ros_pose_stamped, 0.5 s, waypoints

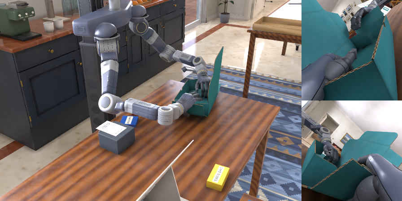R 528 -238 829, 27 68 -68, 20 65 73, 72, tips 16 1 124, 21 88 125, 4 88 125, -12 89 122, -28 91 109. L 541 -3 765, 18 -48 -86, -39 77 -51, 0, tips 60 -93 84, 23 -58 116, 5 -64 122, -12 -57 116, -31 -56 103. Base. Camera 820 -1570 1596, -31 82 -48, 94 34 -3
right_pose: {position: {x: 0.5281, y: -0.2377, z: 0.8287}, orientation: {x: 0.148, y: 0.905, z: 0.389, w: 0.087}}
right_gripper: {position: 0.0718}
right_thumb: {thumb_x: 0.0159, thumb_y: 0.0015, thumb_z: 0.1241}
right_index: {index_x: 0.0209, index_y: 0.0882, index_z: 0.1254}
right_middle: {middle_x: 0.0040, middle_y: 0.0883, middle_z: 0.1252}
right_ring: {ring_x: -0.0123, ring_y: 0.0886, ring_z: 0.1216}
right_little: {little_x: -0.0281, little_y: 0.0908, little_z: 0.1086}
left_pose: {position: {x: 0.5415, y: -0.0030, z: 0.7654}, orientation: {x: -0.219, y: 0.939, z: -0.261, w: 0.036}}
left_gripper: {position: 0.0000}
left_thumb: {thumb_x: 0.0600, thumb_y: -0.0934, thumb_z: 0.0839}
left_index: {index_x: 0.0226, index_y: -0.0581, index_z: 0.1159}
left_middle: {middle_x: 0.0054, middle_y: -0.0643, middle_z: 0.1217}
left_ring: {ring_x: -0.0118, ring_y: -0.0566, ring_z: 0.1163}
left_little: {little_x: -0.0315, little_y: -0.0557, little_z: 0.1033}
base: {forward: 0.0000, left: 0.0000, turn_left: 0.000}

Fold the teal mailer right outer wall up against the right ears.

right_pose: {position: {x: 0.5284, y: -0.1824, z: 0.8624}, orientation: {x: 0.101, y: 0.957, z: 0.260, w: 0.081}}
right_gripper: {position: 0.0556}
right_thumb: {thumb_x: 0.0159, thumb_y: 0.0071, thumb_z: 0.1242}
right_index: {index_x: 0.0209, index_y: 0.0878, index_z: 0.1253}
right_middle: {middle_x: 0.0041, middle_y: 0.0885, middle_z: 0.1252}
right_ring: {ring_x: -0.0123, ring_y: 0.0893, ring_z: 0.1215}
right_little: {little_x: -0.0281, little_y: 0.0906, little_z: 0.1087}
left_pose: {position: {x: 0.5391, y: -0.0046, z: 0.7487}, orientation: {x: -0.218, y: 0.942, z: -0.253, w: 0.019}}
left_thumb: {thumb_x: 0.0599, thumb_y: -0.0933, thumb_z: 0.0840}
left_index: {index_x: 0.0226, index_y: -0.0575, index_z: 0.1158}
left_middle: {middle_x: 0.0052, middle_y: -0.0602, middle_z: 0.1225}
left_ring: {ring_x: -0.0118, ring_y: -0.0557, ring_z: 0.1167}
left_little: {little_x: -0.0315, little_y: -0.0562, little_z: 0.1032}
